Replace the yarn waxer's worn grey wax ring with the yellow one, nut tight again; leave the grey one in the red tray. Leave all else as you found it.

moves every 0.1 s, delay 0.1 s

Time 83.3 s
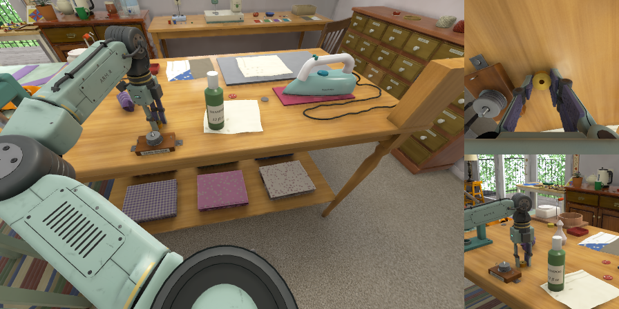C548 R433598376500600500516500599030e420556289

R500503500500500500500
hold
hold
R500503500500500500520
hold
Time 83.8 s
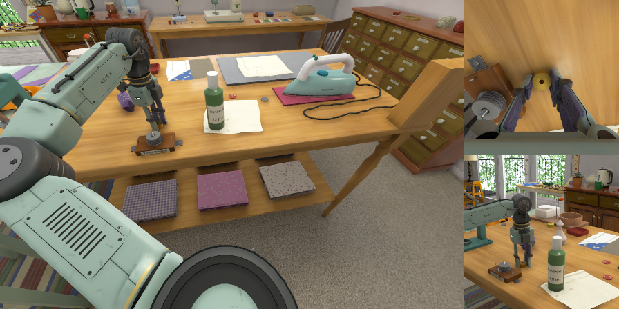C548 R433598376500600500517500599031e420556289

hold
hold
hold
hold
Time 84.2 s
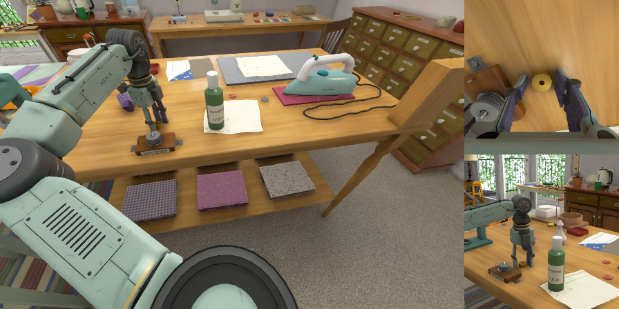C548 R433599376500600500517500599050e420556289

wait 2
R500493500
R500486500
R500477500
R500472498501502501500
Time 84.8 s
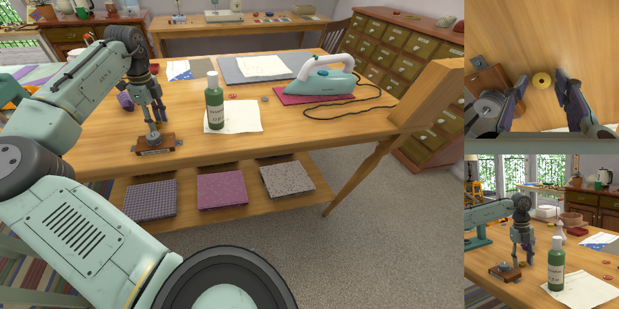C548 R433595376500600500517500599050e421554290

R502471494503506503500e501483491
R503476490506510504500e496484482
R503482487507513505500e492490477
R503487485508514506509
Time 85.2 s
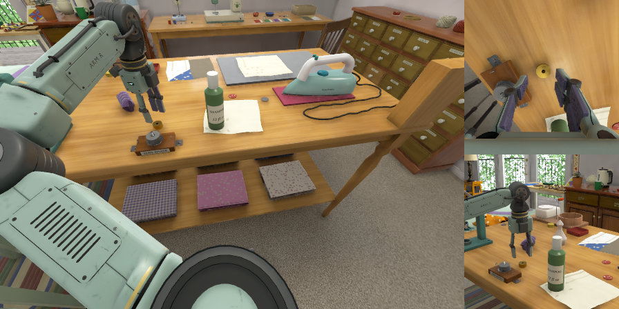C548 R434584373496600507527495596050e420548283

R503491485508514507500
R503493486508515507500
R503494486508515508500
R504494485507514508500
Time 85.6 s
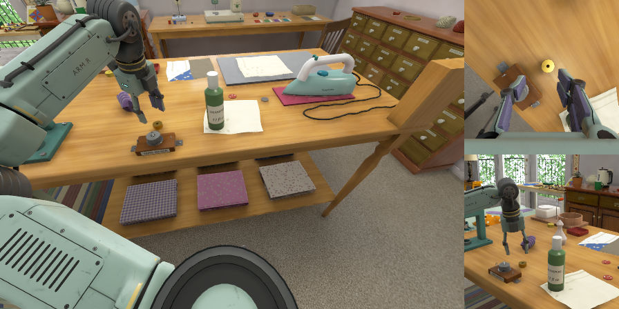C548 R435580367488597520548488587059e415549272

R504494485507514509500e494499474
R504495486507514509500e495498474
R504495485506514510500e495501475
R503495485506514510500e495504477
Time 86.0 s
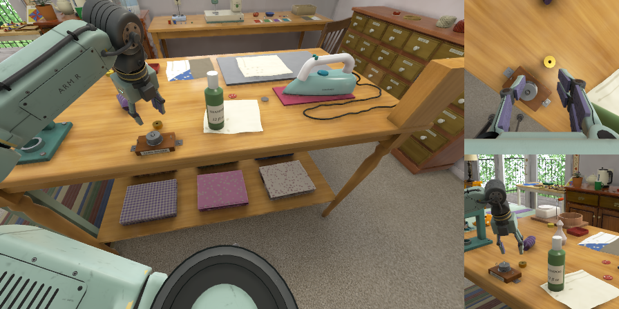C548 R437578362482593532564487576059e413548263

R503497485506514511500e495505476
R503499486506513511500
R503503487505512511500
R502508488504511511500
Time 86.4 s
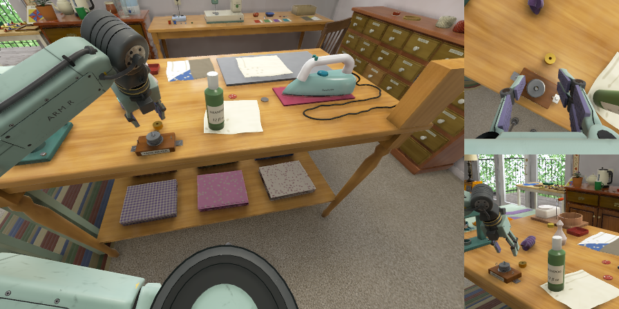C548 R438577355474585546581493558059e411551251

R501516492503508508500
R500523497502505505500
R500524500501503502500
R500520500e499507496
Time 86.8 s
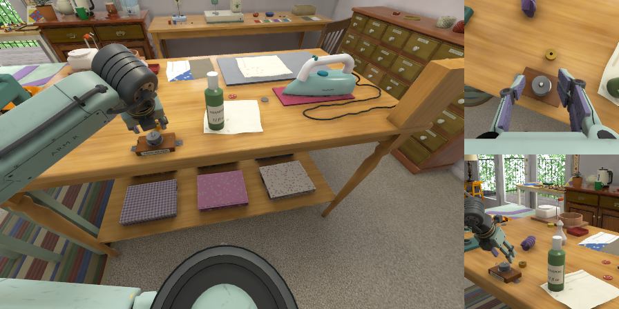C548 R439584352470580552587500549059e409557246

R500514499e500503497
R500508500e500502499
Re499503500
R500501500
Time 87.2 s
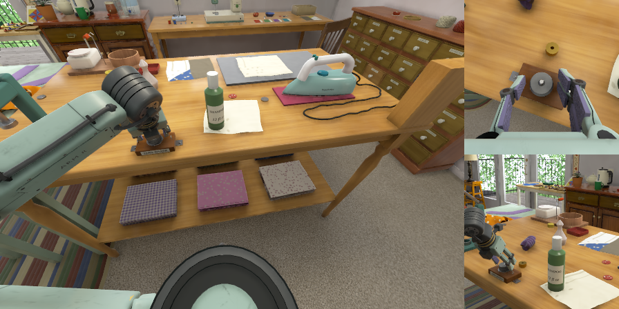C548 R439589352470580552587500549060e409558246

hold
R500500500500500500478
hold
R500500500
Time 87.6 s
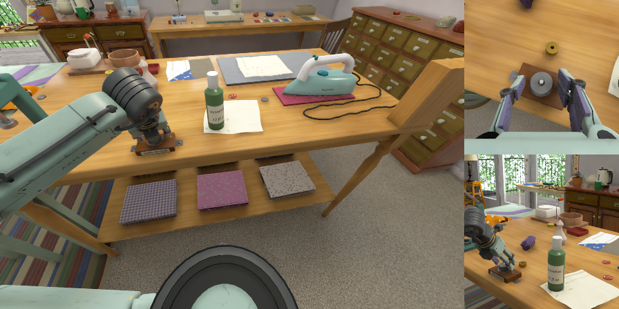C548 R439589352470580552587500549057e409558246

hold
hold
hold
hold
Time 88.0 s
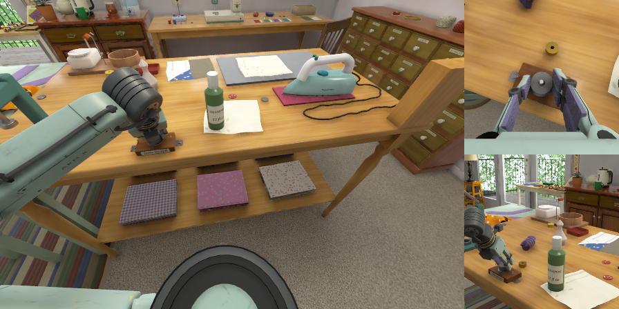C548 R439589352471580553587500549040e409558245

R500500500500500500496
hold
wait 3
R500494500
R500486500
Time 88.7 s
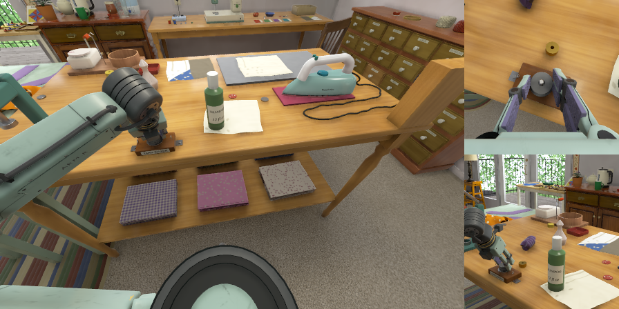C548 R439589352471580552587500549040e409558246

R500479500
R500475501
R500468505
R499463512499501500500e506479513
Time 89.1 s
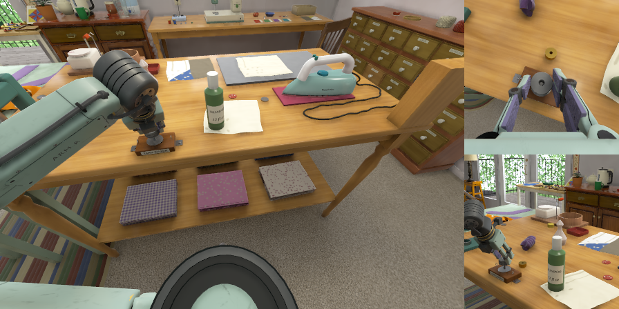C548 R439580352471580552587500549040e410553247

R499466525499504500500e506481521
R498472538500506500500e507486531
R498478549500507500500e507491539
R498483553500508500500e509494542
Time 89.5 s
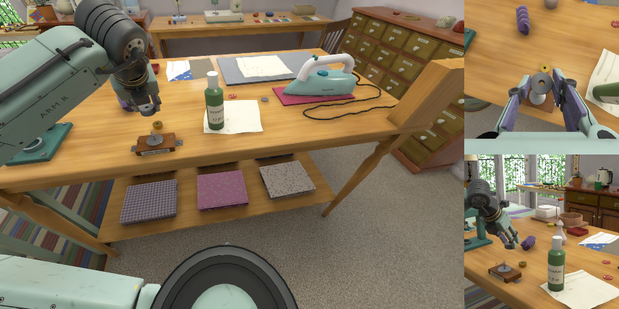C548 R438566364474581553590500544040e413547260

R498485555501509501500e511496543
R497486556502509501500e513497542
R497486555502508500500
R497486555501508500500
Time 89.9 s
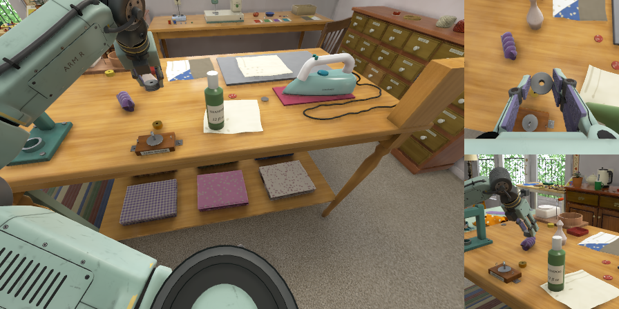C548 R437560387481581556595500532040e419545278

R498487550501507501500
R498489544502506501500e520496535
R498491533502505501500
R498494521502503501500
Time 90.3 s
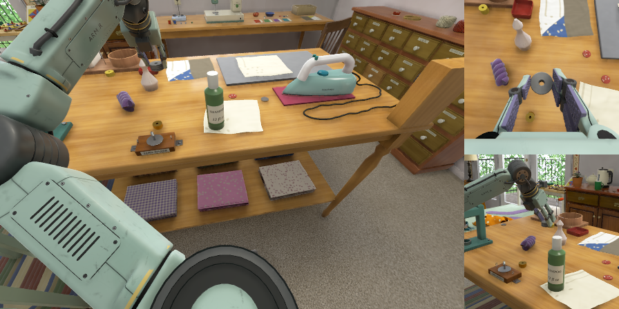C548 R436555407487581558597500522040e427544293

R499498510
hold
R499501500500500500500
hold
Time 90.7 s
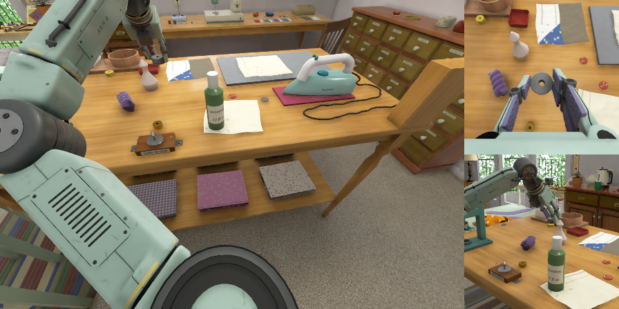C548 R436554411487580559598500521040e428544295

hold
hold
B506503500
B515509500
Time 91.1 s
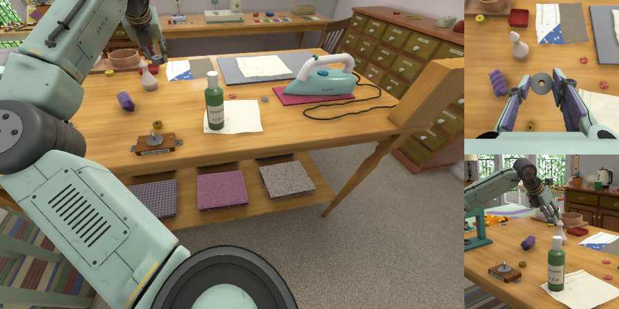C548 R436554411488580559598500521040e428545296

B527515500
B537521500
B545526501
B551529501
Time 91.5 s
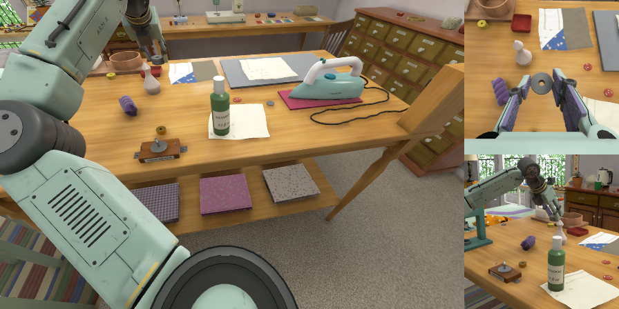C548 R436554411487580559598500521040e426545297

B556532501
R500501501 B558533500
B558533500
B555532500
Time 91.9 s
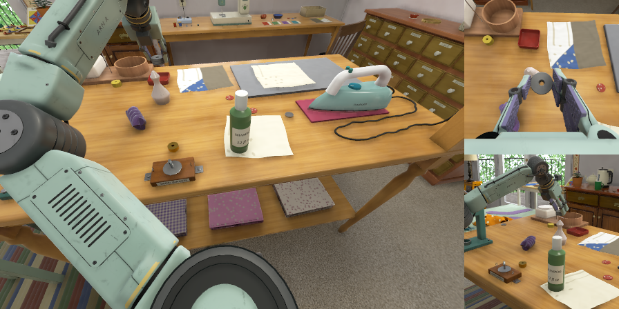C548 R436554411488580559598500521040e426544298

B551529501
B545525500
B536520500
B526515500
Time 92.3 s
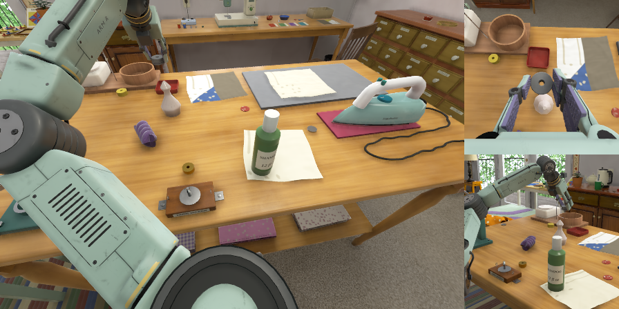C548 R436554411488580559598500521040e427544297

B514509501
hold
hold
hold
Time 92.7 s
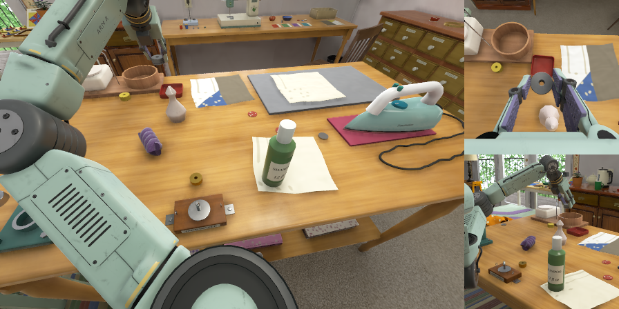C548 R436554411488580559598500521040e428544295

hold
hold
hold
hold
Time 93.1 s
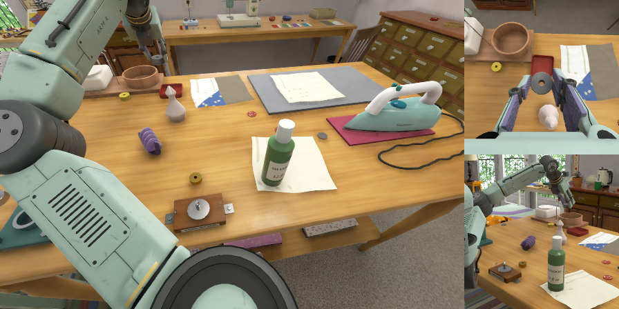C548 R436554411487580559598500521040e428544295

R499503504
R498508509
R497515517500501500500
R496521524
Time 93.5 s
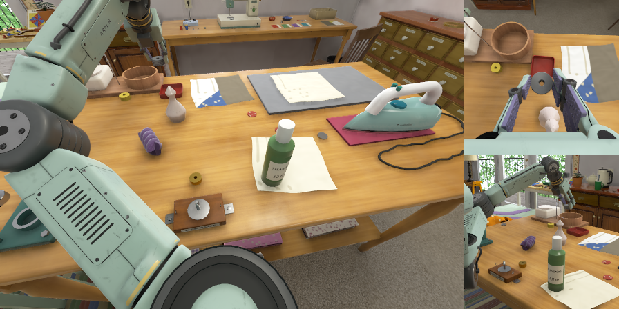C548 R435557414488580559598500520040e429546298

R495528528501501500500
R495532527501501500500
R496532523501501500500e505515513
R496530517500501501500e504512510
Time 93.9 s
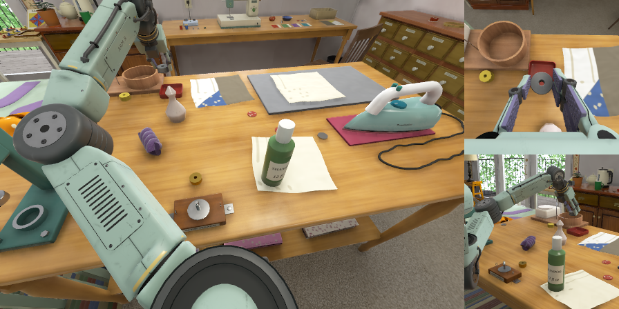C548 R433569425489580559598500519040e432553305

R497528513e502513507
R498527510e500514505
R499521507e499511502
R499515504
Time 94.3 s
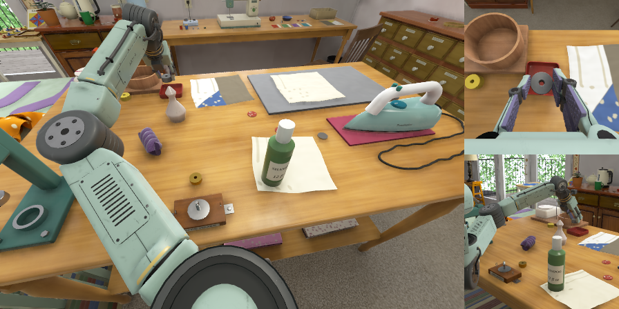C548 R432579429489580559598500518040e433557307

hold
R500502500
hold
hold
R499503505
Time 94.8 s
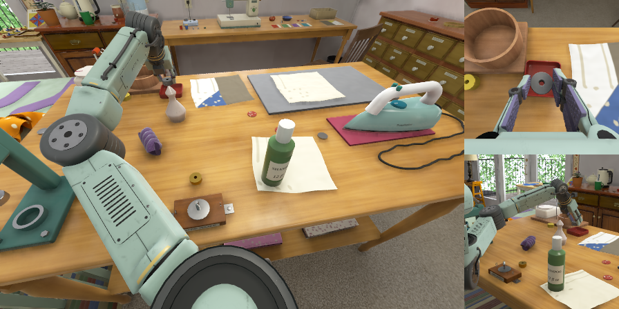C548 R432582430489580559598500518040e433559308

R499507509500501499500
R499512513
R498515513
R499519509
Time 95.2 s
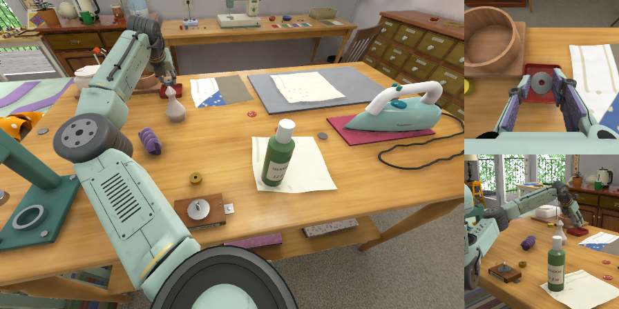C548 R431586435490580559599499517040e436561312

R500520504
R500517501
R499513500
R500510500
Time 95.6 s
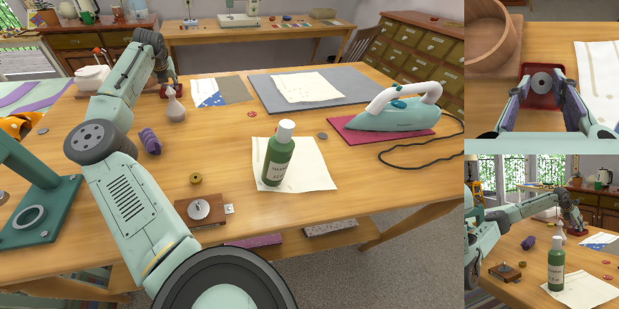C548 R431593436490580559598500517040e435566312

R500507500
R500504500
R500502500500500500500
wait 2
R500502500500500500510
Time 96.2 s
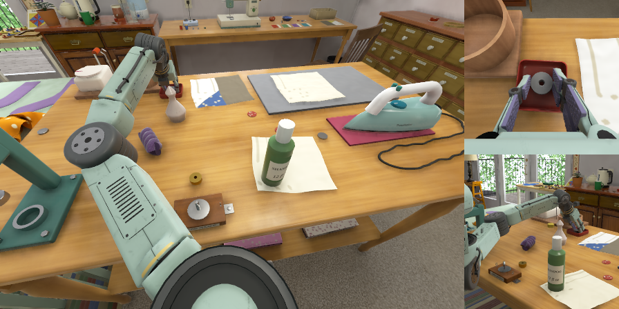C548 R431595436490580560598500517040e435567312

R500502500500500500505
hold
hold
hold
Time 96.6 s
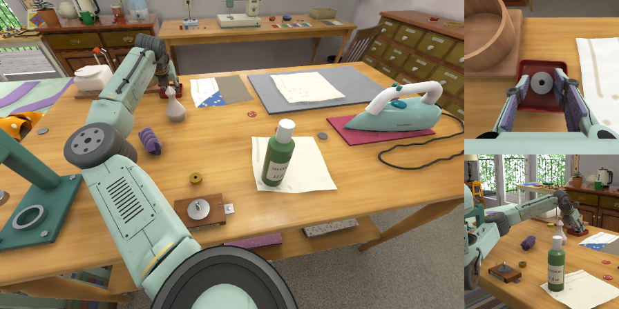C548 R431595436490580560598500517045e434567311

hold
R500494500
R500486500e503490501
R499477499e504485501
R497473499e505484501
R492478497500499500500
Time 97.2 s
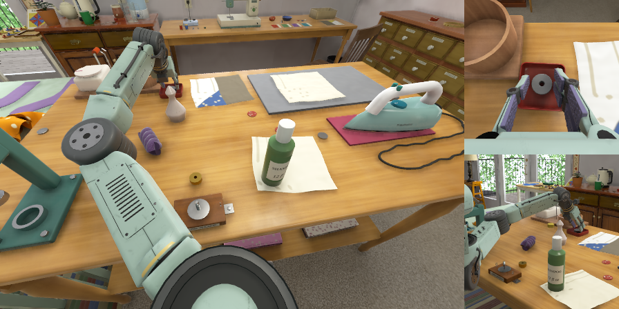C548 R431589436490580560599500517045e436562312

R486488493500498500500
R474496488501497500500
R464498484501495500508
R454498481501494500500
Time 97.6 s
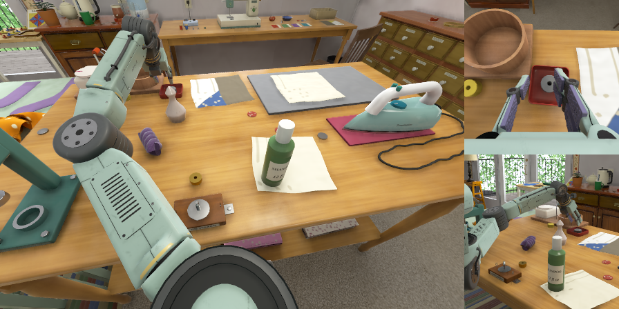C548 R423584432488579560598500521045e432561308

R451497481501493501500e486499483
R449495482502492501500e487497483
R449492484502492501500e491496486
R454490488502492501500
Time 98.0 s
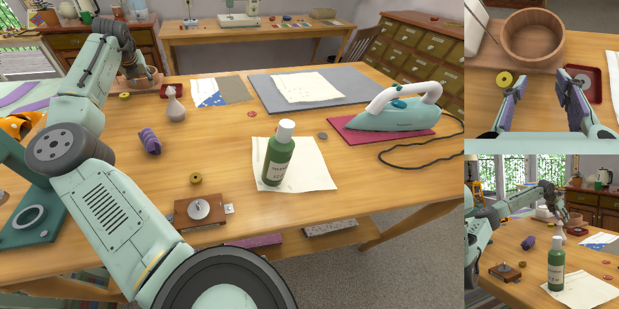C548 R405583425482578560596500529053e428560303

R461490492502492501500
R471494497502494501500
R481501501502496501500
R488513504
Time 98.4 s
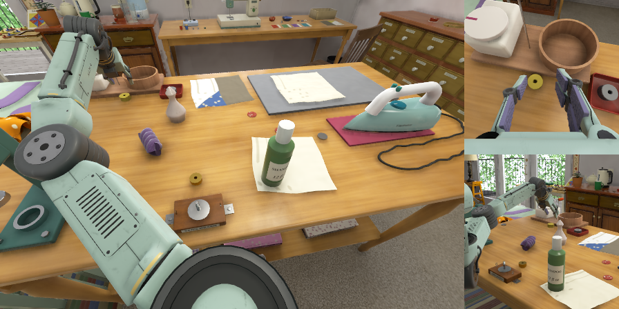C548 R388580421475576560592500539053e427560302

R492522506
R495522506500499500500
R498516504
R500508502
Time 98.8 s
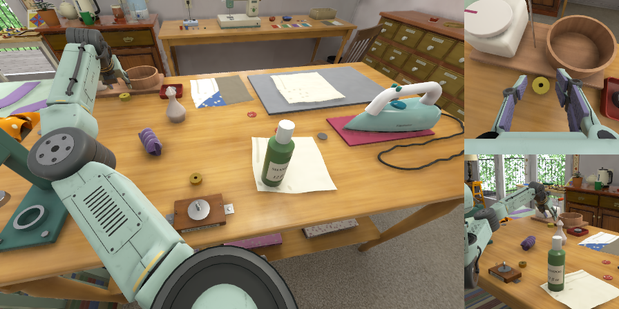C548 R385587423473576560591500541053e428564304

hold
hold
hold
R499505499
